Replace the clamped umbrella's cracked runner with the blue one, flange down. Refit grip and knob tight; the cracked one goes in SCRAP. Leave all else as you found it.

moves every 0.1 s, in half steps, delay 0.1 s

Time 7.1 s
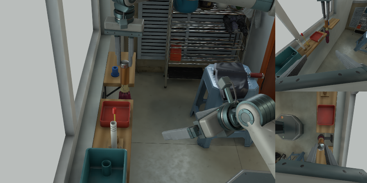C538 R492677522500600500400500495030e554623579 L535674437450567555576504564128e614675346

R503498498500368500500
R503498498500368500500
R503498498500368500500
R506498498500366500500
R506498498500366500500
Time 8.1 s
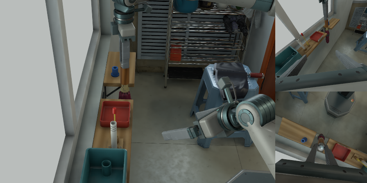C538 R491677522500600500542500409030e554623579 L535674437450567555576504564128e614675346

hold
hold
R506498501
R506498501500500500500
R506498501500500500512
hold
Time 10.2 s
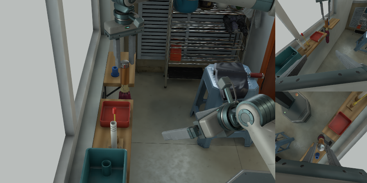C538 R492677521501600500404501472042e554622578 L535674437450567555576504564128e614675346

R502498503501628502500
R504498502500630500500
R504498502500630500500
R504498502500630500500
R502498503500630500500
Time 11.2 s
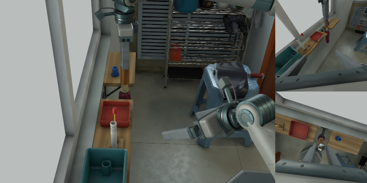C538 R492677522500600500507500600042e554622579 L535674437450567555576504564128e614675346

R503498500500630500500
R502498503500622500500
R502498503500586500500
R502498503500546500500
hold
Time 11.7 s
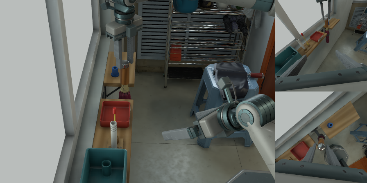C538 R492677522500600500579500561042e554622579 L535674437450567555576504564128e614675346

R503498500500502500460
R503498500500500500460
R503498500500500500469
hold
R503498500500492500500
R503498500500456500500
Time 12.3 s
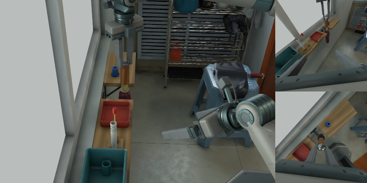C538 R492677522500600500581500559030e554622579 L535674437450567555577504564128e614675346

R503498500500416500500
R503498500500384500500
R503498500500372500500
R503498500500370500500
R503498500500370500500
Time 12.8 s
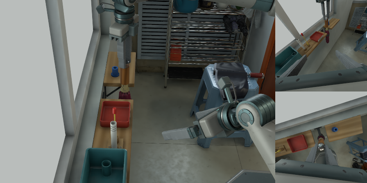C538 R492677522500600500526500596030e554623579 L535673437450567555576504564128e614675346

R503498500500370500500
R503498500500370500500
R502498499500370500500
R502498499500368500500
R502498499500368500500
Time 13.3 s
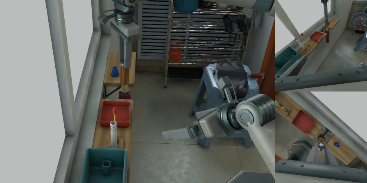C538 R492677522500600500436500577030e554623579 L535674437450567555576504564128e614675346

R502498499498368501500
R503498498498370501500
R503498498500370500500
R503498498499370498500
R503498498499368498500
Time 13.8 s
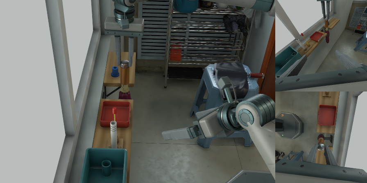C538 R492677522500600501400500491030e554623579 L535674437450567555576504564128e614675346

R503496498499368498500
R504496499499370498500
R504496499499370498500
R504496499499370498500
R504496499500368500500
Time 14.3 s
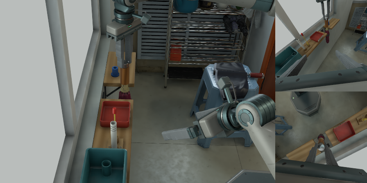C538 R492677522500600500451500413030e554623579 L535674437450567555576504564128e614675346

R504496499500368500500
R504496499500370500500
R504496499500376500500
R504496499500412500500
hold
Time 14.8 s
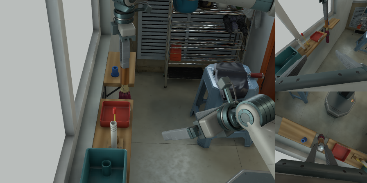C538 R492677522500600500542500409030e554623579 L535674437450567555576504564128e614675346

hold
R504496499500496500500
hold
hold
R504496499500500500512
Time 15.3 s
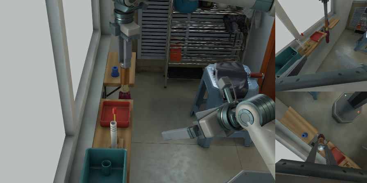C538 R492677522500600500553500415030e554623579 L535674437450567555576504564128e614675346

hold
R504498502
hold
R501500504500508500500
R502498503500544500500
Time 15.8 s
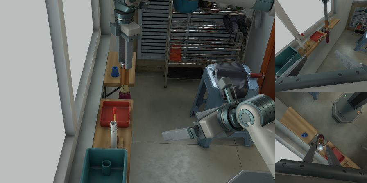C538 R492677521500600500552500415042e554623579 L535674437450567555576504564128e614675346

R504498502500584500500
R504498502500614500500
R502498503500626500500
R502498503500630500500
R503498500500630500500
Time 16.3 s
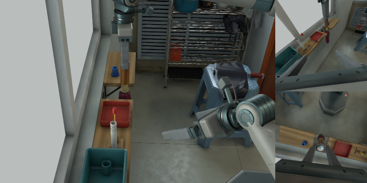C538 R492677522500600500487500401042e554623579 L535674437450567555576504564128e614675346

R503498500500630500500
R503498500500628500500
R502498503500628500500
R502498503500630500500
R504498502500630500500
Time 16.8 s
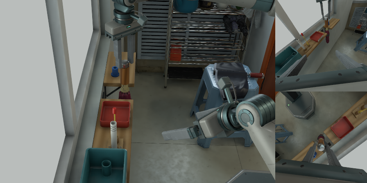C538 R492677522501600500411501454042e554622578 L535674437450567555576504564128e614675346

R504498502501630502500
R504498502501630502500
R502498503500630503500
R501498502498630501500
R503498500498628501500
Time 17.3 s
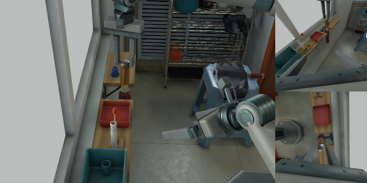C538 R492677522500600500412500547042e554622579 L535674437450567555576504564128e614675346

R503498500500628500500
R504498502500628500500
R504498502500630500500
R504498502500630500500
R504498502500630500500
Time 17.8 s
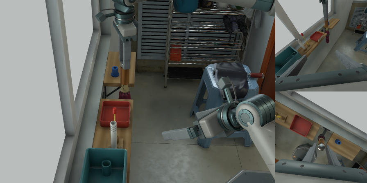C538 R492677522500600500488500599042e554622579 L535674437450567555576504564128e614675346

R501496502500630500500e500506493
R501496502500630500500
R502498503500622500500
R504498502500586500500
R504498502500546500500
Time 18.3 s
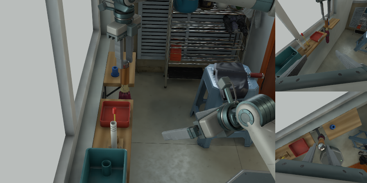C538 R492677522500600500573500568042e554622579 L535674437450567555576504564128e614675346

hold
R503498500500502500460
R503498500501500502460
R501498502501498502490
R501498502500500500490
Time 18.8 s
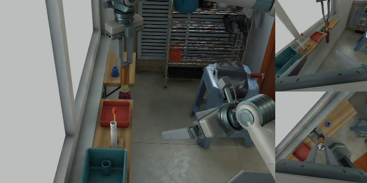C538 R492677522500600500581500559031e554622579 L535673437450567555576504564128e614675346

R501498502498492501490
R501498502498458501500
R501498502500416500500
R501498502500384500500
R501498502498372501500
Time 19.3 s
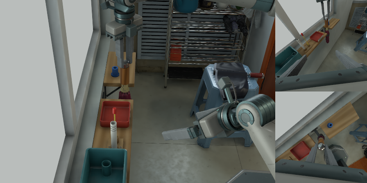C538 R492677522500600500561500580031e554622579 L535673437450567555576504564128e614675346

R501498502500370500500
R501498502500370500500
R500498500500370500500
R502498499500368500500
R502498499500368500500
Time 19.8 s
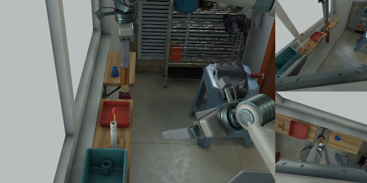C538 R492677522500600501470500595031e554622579 L535673437450567555577504564128e614675346

R502498499498368501500
R502498499497370500500
R502498499499370498500
R503498498499368498500
R503498498499368498500
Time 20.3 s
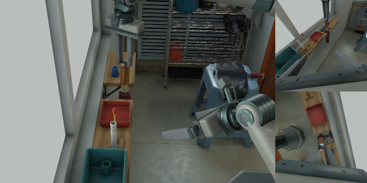C538 R492677522500600501404500530031e554622579 L535673437450567555576504564128e614675346

R503498498499368498500
R503498498499370498500
R505498497499370498500
R505498497499368498500
R505498497499368498500
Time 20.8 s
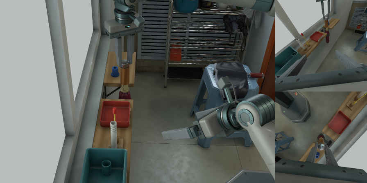C538 R491677522499600500421500438031e554623579 L535674437450567555576504564128e614675346

R506498498500368497500
R506498498500370497500
R506498498500368497500
R506498498502368499500
R506498498502376499500
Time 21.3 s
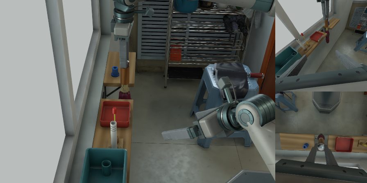C538 R491676522500600500516500401031e554623579 L535674437450567555576504564128e614675346

R507498500500412500500
hold
R506498501500484500500
hold
hold
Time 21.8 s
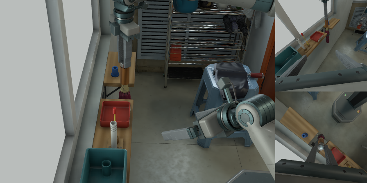C538 R491676522500600500552500415031e554623579 L535674437450567555576504564128e614675346

R506498501500498500512
hold
hold
hold
R502498503500508500500
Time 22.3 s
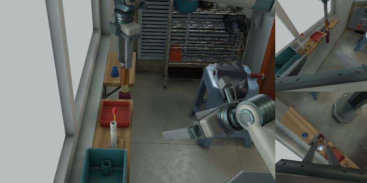C538 R492676522500600500553500415043e554623579 L535673437450567555576504564128e614675346

R501498502500544500500
R503498500500584500500
R503498500500616500500
R504498502500626500500
R502498503500630500500
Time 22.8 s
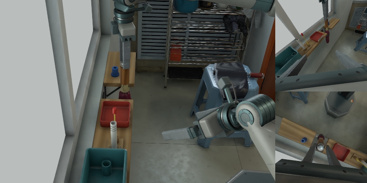C538 R492676521500600500507500400043e554623579 L535674437450567555576504564128e614675346

R502498503500630500500
R502498503500630500500
R504498502500628500500
R504498502500628500500
R504498502500630500500
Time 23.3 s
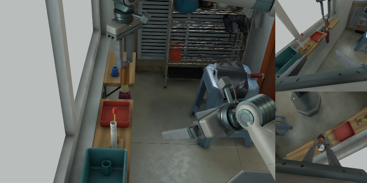C538 R492676522500600500422500438043e554622578 L535674437450567555576504564128e614675346

R503498500500630500500
R503498500500630500500
R503498500501630502500
R502498503501630502500
R502498503500630503500
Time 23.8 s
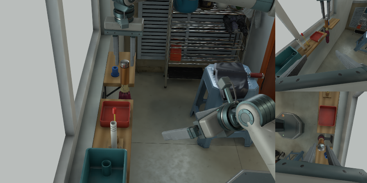C538 R492676521501600501404500529043e554622578 L535674437450567555576504564128e614675346

R502498503498628501500
R504498502498628501500
R504498502500630500500
R503498500500630500500
R503498500500630500500
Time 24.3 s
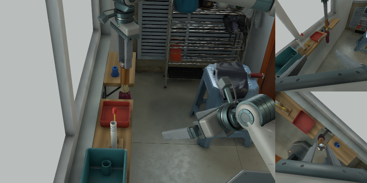C538 R492677522500600500469500595043e554622579 L535674437450567555576504564128e614675346

R503498500500630500500
R502498503500630500500e498506494
R502498503500630500500
R502498503500622500500
R504498502500586500500
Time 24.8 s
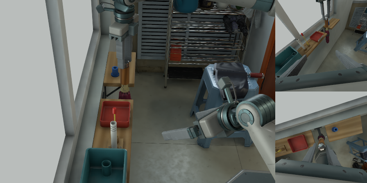C538 R492676522500600500561500579043e554622579 L535674437450567555576504564128e614675346

hold
R504498502500514500500
R503498500500502500460
R503498500500500500460
R503498500500500500469
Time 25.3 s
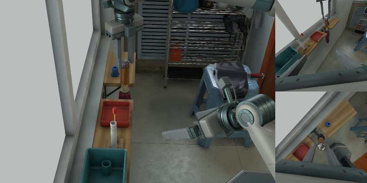C538 R492676522500600500581500559031e554622579 L535674437450567555576504564128e614675346

hold
R503498500500492500500
R503498500500456500500
R503496500500416500500
R503496500500384500500
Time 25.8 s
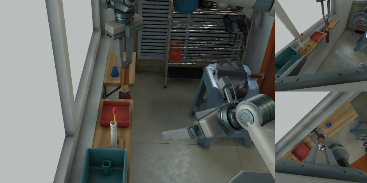C538 R492676522500600500567500574031e554622579 L535673437450567555577504564128e614675346

R503496500500374500500
R503496500500370500500
R503496500500370500500
R503496500500370500500
R502494499500370500500
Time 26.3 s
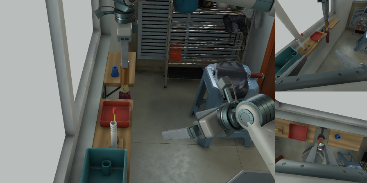C538 R492676522500600500479500598031e554622579 L535674437450567555576504564128e614675346

R502494499500368500500
R502494499498368501500
R502494499498368501500
R502494499498370501500
R503494498500370500500
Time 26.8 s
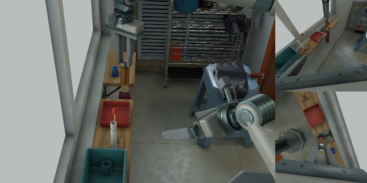C538 R492676522500600501408500538031e554622579 L535674437450567555576504564128e614675346

R503492498499370498500
R503492498499368498500
R503492498499368498500
R503492498499368498500
R503492498499370498500
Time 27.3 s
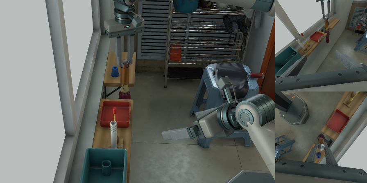C538 R492676522500600501416500446031e554622579 L535674437450567555576504564128e614675346

R506492498499370498500
R506490498499370498500
R506490498499368498500
R506490498500368500500
R504490499500370500500
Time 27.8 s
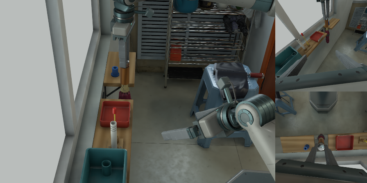C538 R492676522500600500497500400031e554622579 L535674437450567555576504564128e614675346

R504496499500378500500
R503496500499414498500
R503498500500454500500
R503498500500484500500
R504498502
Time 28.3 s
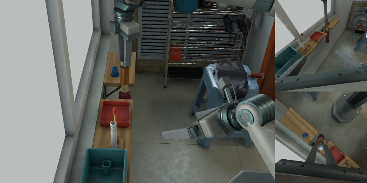C538 R492675522500600500552500415031e554622578 L535674437450567555576504564128e614675346

hold
R504494502
R505476504500502500500
R504460512500508500500
R504470541500534500500
R504498575500560500500
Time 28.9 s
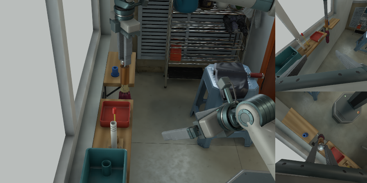C538 R492671522500600501550501414031e554620579 L535674437450567555576504564128e614675346

R505530601497580500500
R505548611497588500500
R506554613499590498500
R506556610502590499500
R507554607502588499500
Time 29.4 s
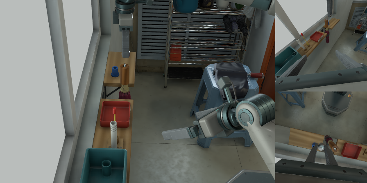C538 R492679544500600500493500400031e559626598 L535673438450567555577504564128e614675346

R507556607501588502500
R506558606500586500500
R506560599500580500500
R504558573500558500500
R504552544501534502500
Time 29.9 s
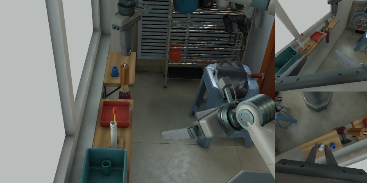C538 R493692566501600500435500424031e565633612 L535673437450567555577504564128e614675346

R503534518501514502500
hold
R501502502500502500500
hold
R503498500
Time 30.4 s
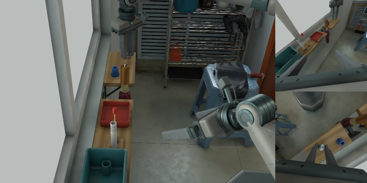C538 R493698569500600500427500431031e566635613 L535674437450567555576504564128e614675346

R504500502
R504518502
R504536502
R503544500498500501500
R501538502
R501522502
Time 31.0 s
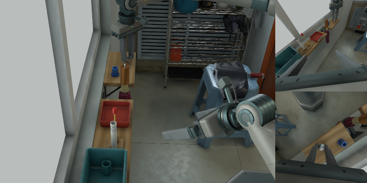C538 R493703569500600500427500431031e567639613 L535674437450567555576504564128e614675346

R503510500500500500518
hold
hold
hold
hold
